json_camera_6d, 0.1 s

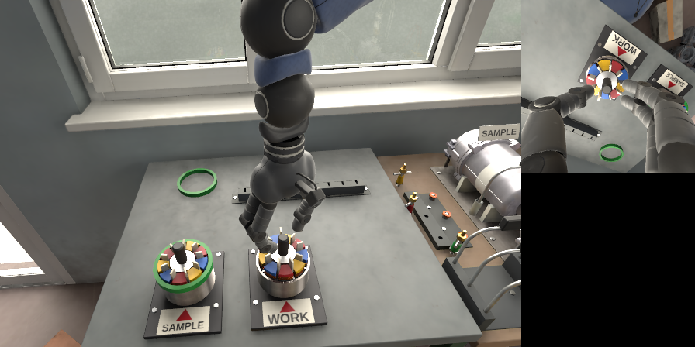R 41 106 567, 3 78 63, -86 34 -38, 46, tips 0 -35 176, 15 33 178, -15 34 178. Base. Camera 593, -4 -77 -63
{"arm": {"position": [0.041, 0.106, 0.567], "rotation": [0.510, 0.525, -0.681, -0.860, 0.343, -0.379], "gripper": 0.046, "thumb": [0.000, -0.035, 0.176], "index": [0.015, 0.033, 0.178], "middle": [-0.015, 0.034, 0.178]}, "base": [0.000, 0.000, 0.000]}

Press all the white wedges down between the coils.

{"arm": {"position": [0.041, 0.106, 0.566], "rotation": [0.762, 0.383, -0.523, -0.647, 0.495, -0.580], "gripper": 0.046, "thumb": [0.000, -0.035, 0.176], "index": [0.015, 0.033, 0.178], "middle": [-0.015, 0.034, 0.178]}, "base": [0.000, 0.000, 0.000]}
